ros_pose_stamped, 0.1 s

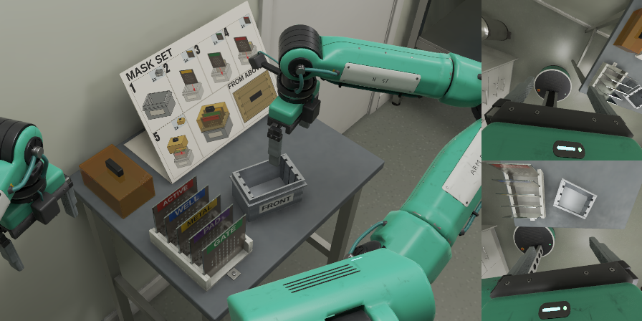R 346 -463 1157, 0 0 -100, 0 -100 0, 110. L 561 -37 1189, 0 0 -100, 0 -100 0, 110. Base. Camera 26 244 1954, 35 -57 -74, -85 -53 1
right_pose: {position: {x: 0.3455, y: -0.4633, z: 1.1569}, orientation: {x: -1.000, y: 0.000, z: 0.001, w: 0.001}}
right_gripper: {position: 0.1100}
left_pose: {position: {x: 0.5606, y: -0.0371, z: 1.1885}, orientation: {x: -1.000, y: -0.001, z: 0.000, w: 0.001}}
left_gripper: {position: 0.1100}
base: {forward: 0.0000, left: 0.0000, turn_left: 0.000}

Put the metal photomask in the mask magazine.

right_pose: {position: {x: 0.3485, y: -0.4612, z: 1.1547}, orientation: {x: -1.000, y: 0.017, z: 0.001, w: 0.002}}
right_gripper: {position: 0.0700}
left_pose: {position: {x: 0.5613, y: -0.0372, z: 1.1880}, orientation: {x: -1.000, y: -0.001, z: 0.001, w: 0.001}}
